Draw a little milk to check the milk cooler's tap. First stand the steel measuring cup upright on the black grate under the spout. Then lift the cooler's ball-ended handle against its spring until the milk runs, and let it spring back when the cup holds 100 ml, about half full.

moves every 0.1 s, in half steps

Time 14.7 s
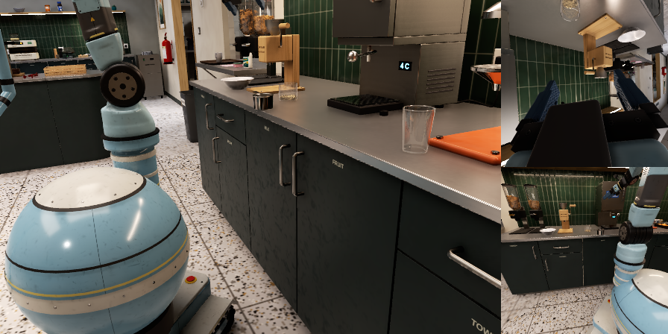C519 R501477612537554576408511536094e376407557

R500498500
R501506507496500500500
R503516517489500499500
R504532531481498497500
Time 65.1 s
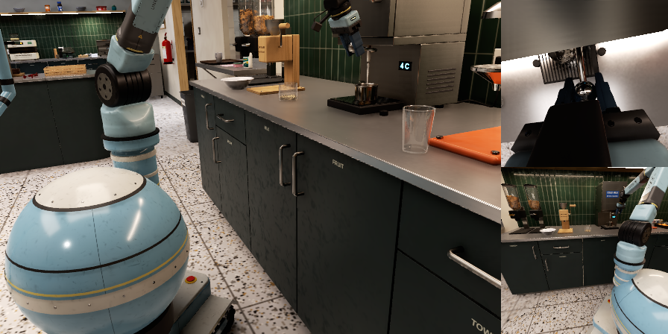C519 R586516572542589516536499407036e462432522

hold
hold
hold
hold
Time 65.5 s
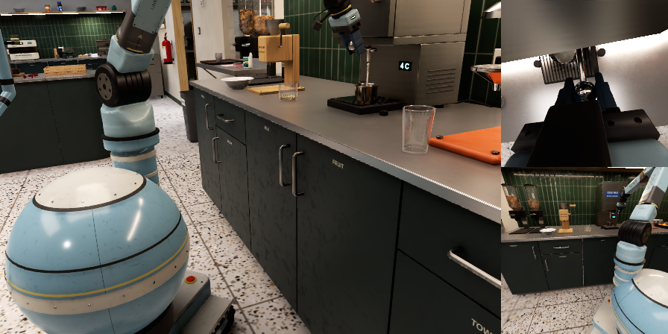C519 R586515572542589516536499407035e462432522

hold
hold
hold
hold
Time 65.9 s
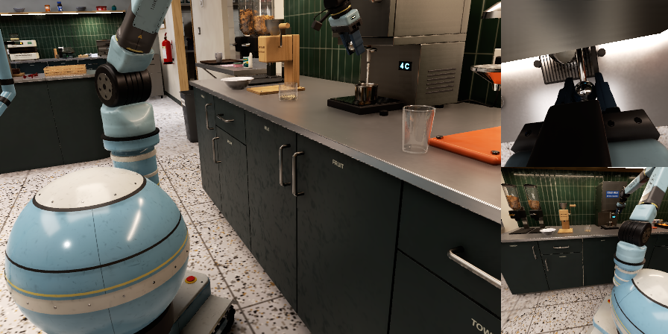C519 R586515572542589516536500407035e462432522

hold
hold
hold
hold
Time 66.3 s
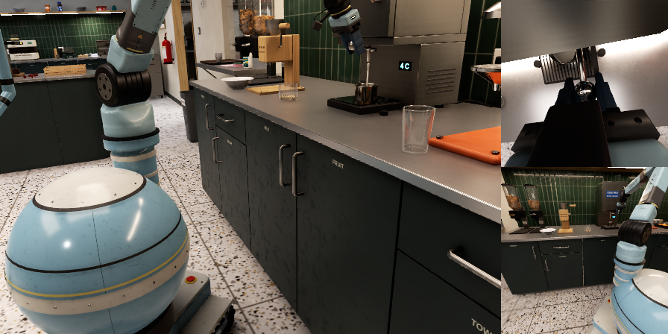C519 R586515572542589516536500407035e462432522

hold
hold
hold
hold
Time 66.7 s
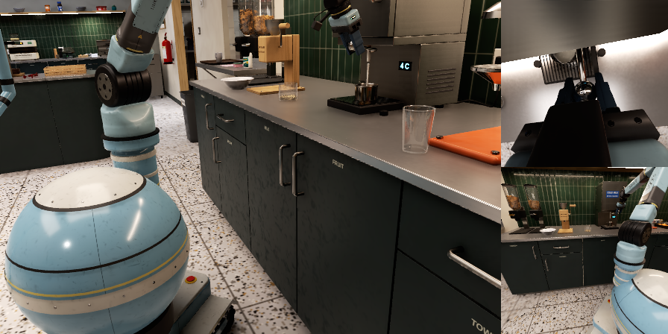C519 R586515572542589516536500407035e462432522

hold
hold
hold
hold
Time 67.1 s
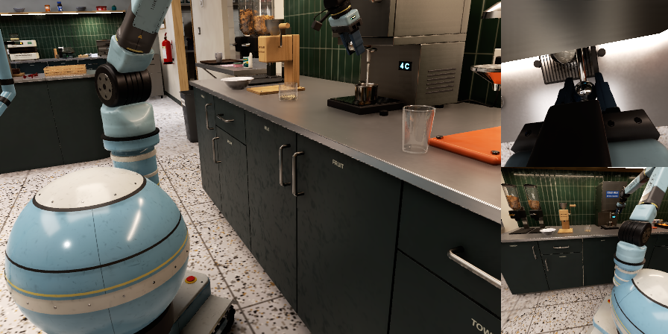C519 R586515572542589516536500407035e462432522

hold
hold
hold
hold
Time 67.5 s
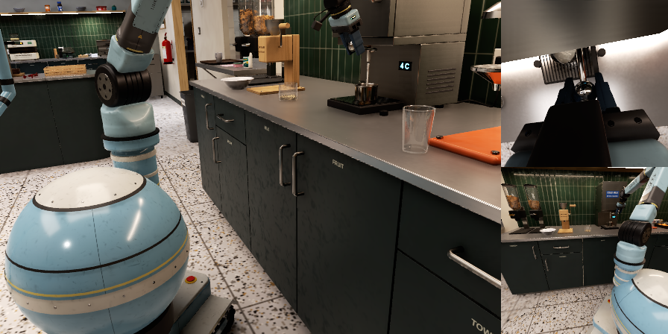C519 R586515572542589516536500407035e462432522

hold
hold
hold
hold
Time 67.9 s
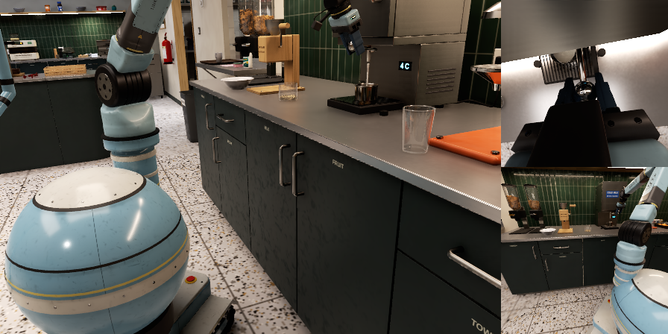C519 R586515572542589516536500407035e462432522

hold
hold
hold
hold
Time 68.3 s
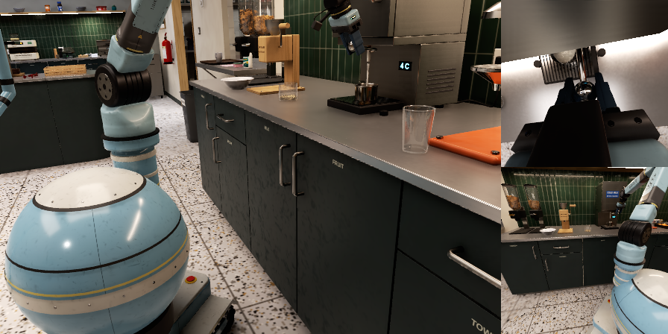C519 R586515572542589516536500407035e462432522

hold
hold
hold
R500496500500500500521
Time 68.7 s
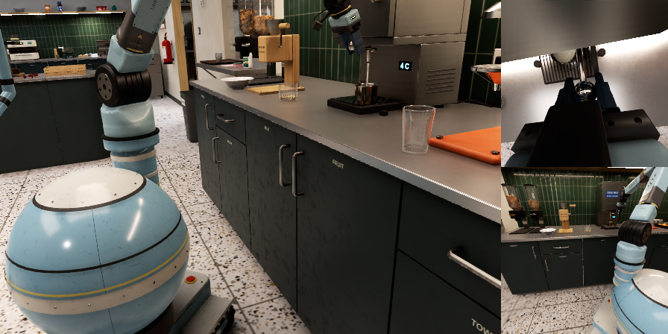C519 R586515572542589516536500407035e462432522

hold
hold
R498498499
hold
